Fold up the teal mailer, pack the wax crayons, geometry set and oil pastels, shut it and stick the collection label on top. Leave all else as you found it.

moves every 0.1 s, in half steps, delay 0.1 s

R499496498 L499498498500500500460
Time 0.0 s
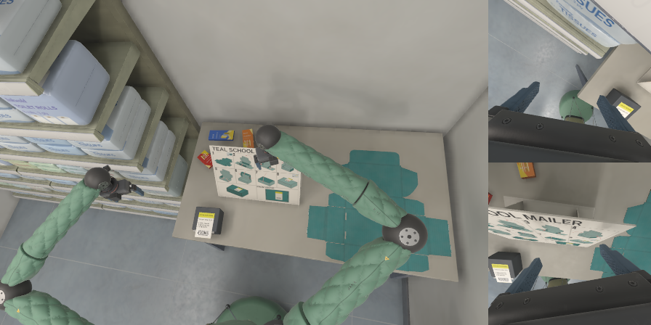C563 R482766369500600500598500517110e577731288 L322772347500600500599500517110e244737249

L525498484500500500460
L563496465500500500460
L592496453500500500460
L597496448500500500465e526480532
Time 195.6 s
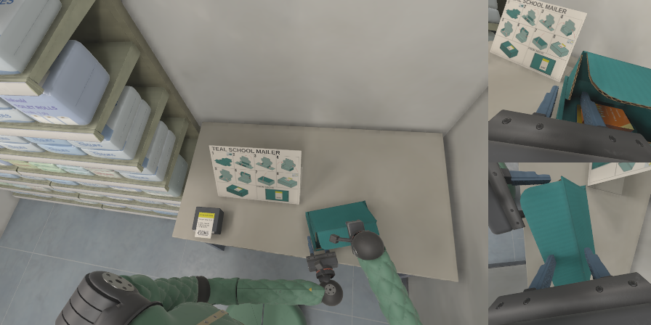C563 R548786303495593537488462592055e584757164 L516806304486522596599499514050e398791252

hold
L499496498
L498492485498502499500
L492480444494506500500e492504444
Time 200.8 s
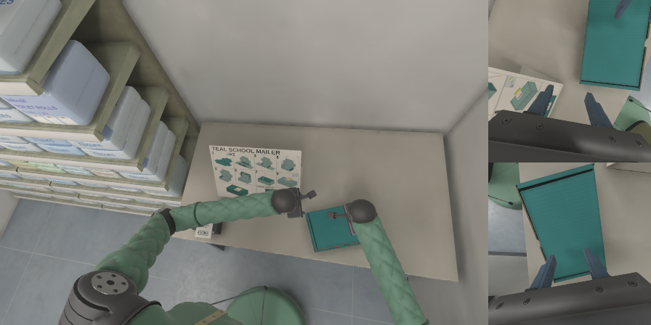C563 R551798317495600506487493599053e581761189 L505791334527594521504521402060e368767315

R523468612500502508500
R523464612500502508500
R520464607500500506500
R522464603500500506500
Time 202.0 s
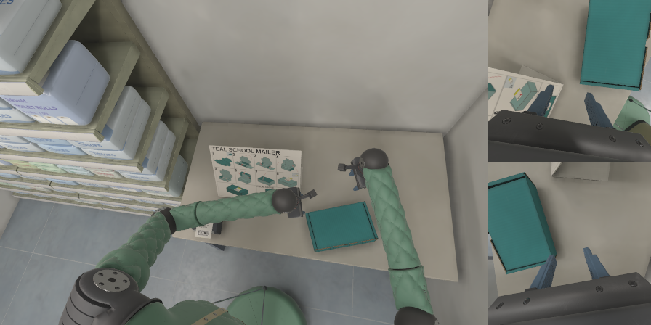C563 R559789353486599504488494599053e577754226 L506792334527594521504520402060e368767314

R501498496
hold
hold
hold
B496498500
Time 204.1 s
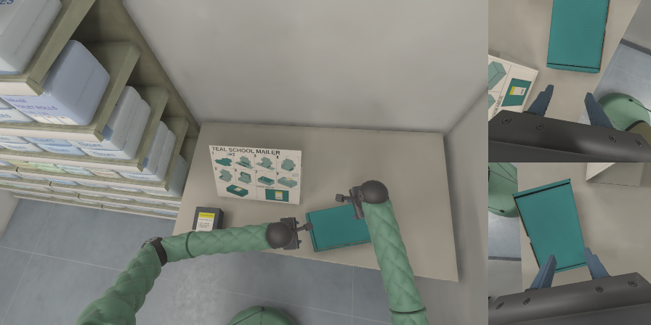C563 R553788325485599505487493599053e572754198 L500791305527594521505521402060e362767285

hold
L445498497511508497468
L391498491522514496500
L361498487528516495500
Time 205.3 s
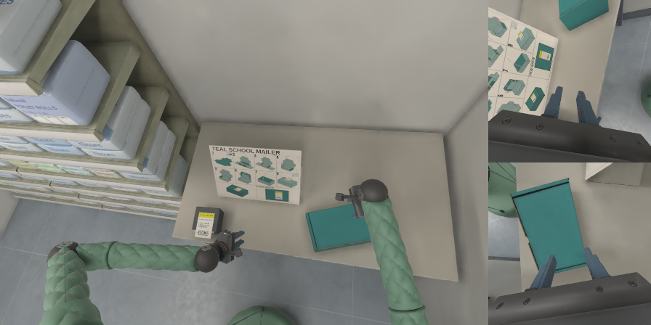C563 R553789326485599504487494599053e572754198 L440792303543576548483560421028e292728276

L368498489528516495500
L374498490526516495500e438356500
L380498490526516495500e458362516
L380498490526516497500
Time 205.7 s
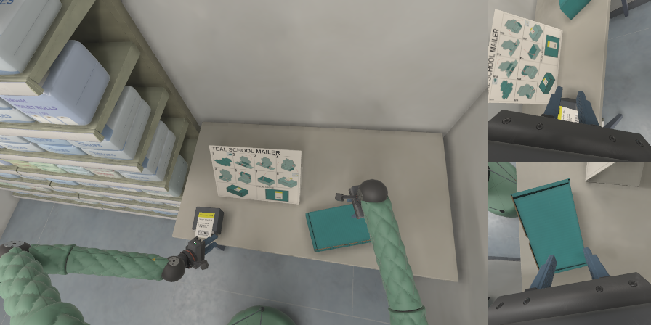C563 R553789326485599504487494599053e572754198 L416792301552565555478573435028e273697273

L377498489526516497500
L389496488526516495500
L400496487524514494500
L426496490518510497500
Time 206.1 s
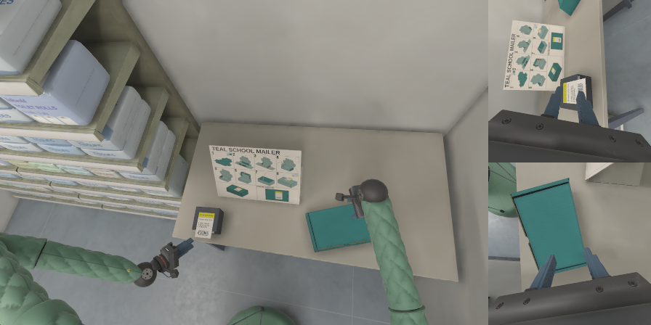C563 R553789326485599504487494599053e572754199 L387792299561552560473585455028e270671279

L452496495511506499500
L476498496506504500500
L493498496
hold
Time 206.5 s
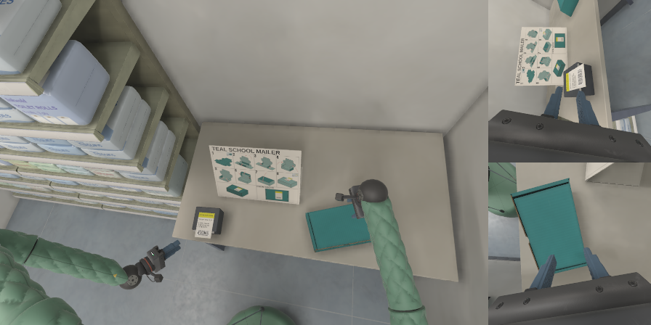C563 R553789326485599504487494599053e572754198 L376792298566545560472589464028e272663282

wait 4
L501496496
hold
hold
L509528506511498489500
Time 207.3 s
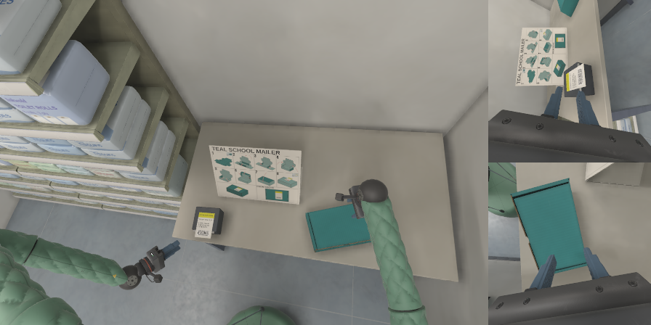C563 R553789326485599504487494599053e572754198 L376792298566545560472589464028e271663282

L517560513523496475500e484634438
L521580516531496469500e493668428
L526580519534496468500e510668432
L530568521526496474500
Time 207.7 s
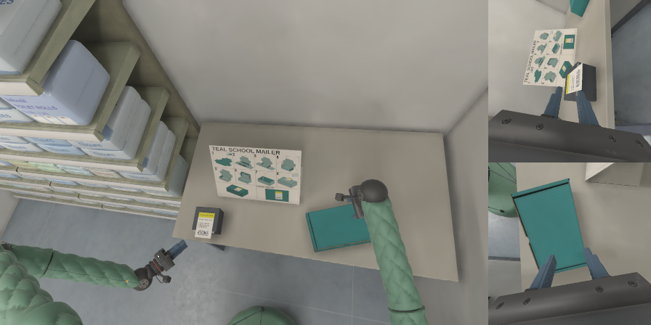C563 R553789326485599504487494599053e572754198 L379805301570522568489597480028e269685272

L534538526514498485500
L537514533505498495500
L539502533
L529498524
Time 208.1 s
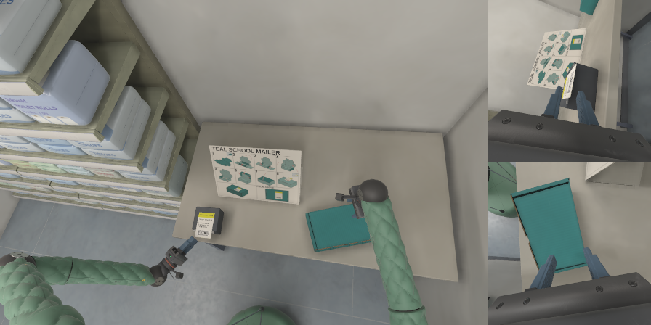C563 R553789326485599504487494599053e572754198 L386813308571508570499599490028e273706265

hold
L500498500
hold
hold
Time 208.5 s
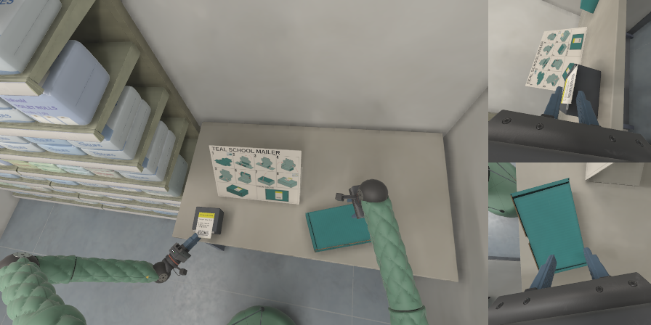C563 R553789326485599504487494599053e572754198 L389813310570508570499599490028e274709265

R501498496500500500477 L501496496500500500472
hold
hold
L501498498
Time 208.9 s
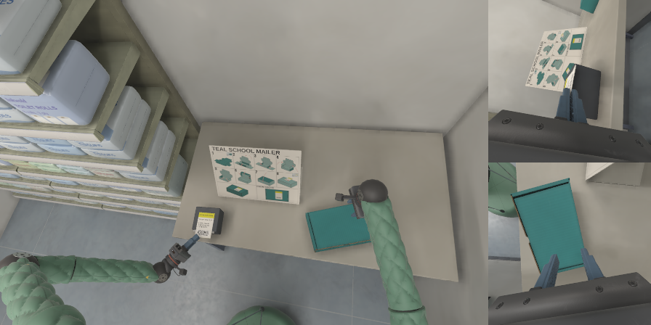C563 R553789326485599504487494599032e572754198 L389813310570508570499599489000e274708265

hold
hold
hold
hold
L498488491
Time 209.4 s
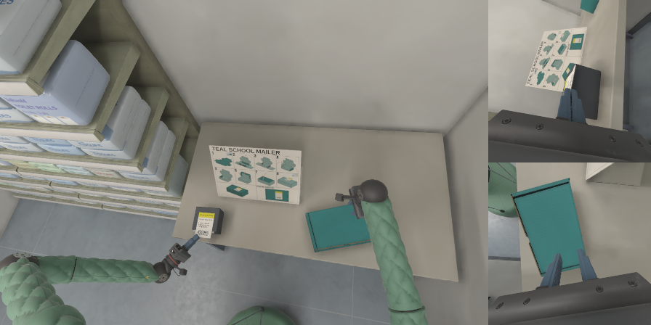C563 R553789325485599504487494599030e572754198 L389813310570508571499599490000e274709265

L496470478
L496450462
L503432457
L535440464500498500500
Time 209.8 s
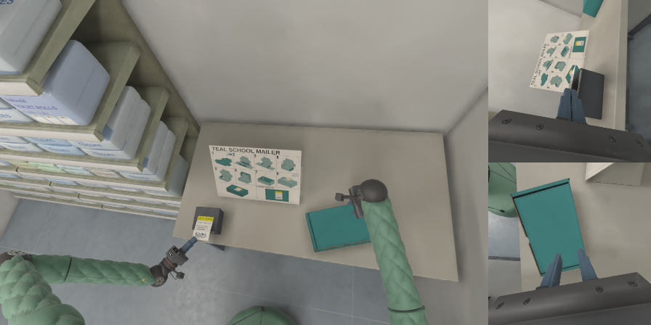C563 R553789326485599504487494599030e572754198 L388808307570508571499599489000e272704266

L584464481500496500500
L620484493502494501500
L631490499502494501500
L629494498500494500500
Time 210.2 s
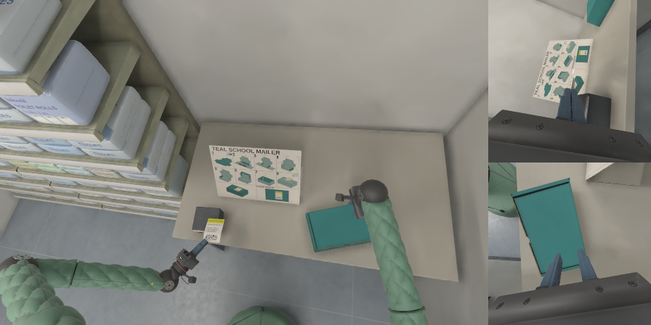C563 R553789325485599504487494599030e572754198 L407800302568508573499599490000e274709263

L629494498500494500500
L632494497500494500500e570616478
L632492497500494500500
L627494497500494500500
